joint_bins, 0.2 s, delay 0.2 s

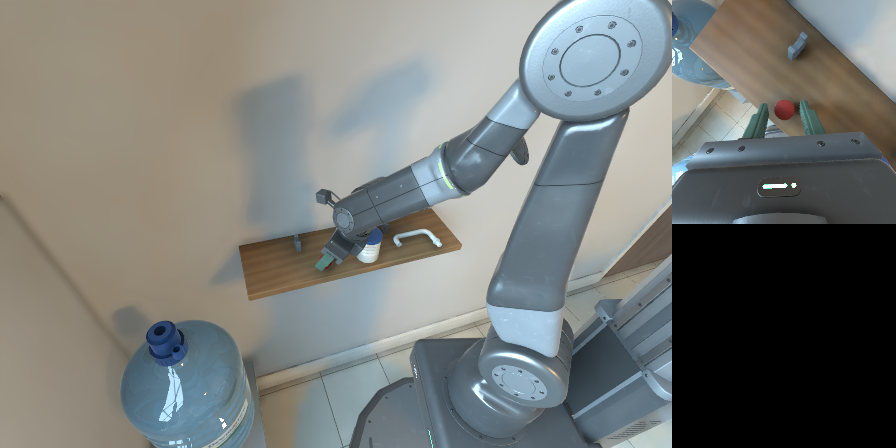R joints 36 23 114 12 19 -19, 363 -284 886, 38 -20 -91, -46 -89 0, 45. Torso joints 398. Base. Camera 402 235 1465, -8 -74 -67, -100 5 6

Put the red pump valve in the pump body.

128 128 128 128 128 128 12 128 128 128 128
